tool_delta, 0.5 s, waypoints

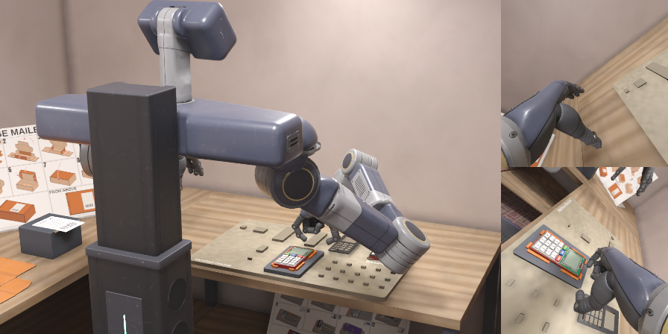R 155 713 1786, 5 100 0, -88 4 48, 34, tips 15 13 110, 15 81 112, 6 43 74, -10 40 66, -21 39 59. L -175 598 1945, 11 97 23, -43 26 -86, 96, tips 15 12 123, 21 -106 124, 4 -106 125, -13 -107 122, -28 -104 102. Base. Camera 760, 0 28 96, 100 2 0

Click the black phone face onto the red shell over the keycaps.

R405461509494503500501t500500500i500500500m500500500r500500500l500500500 L500500500 B500500500
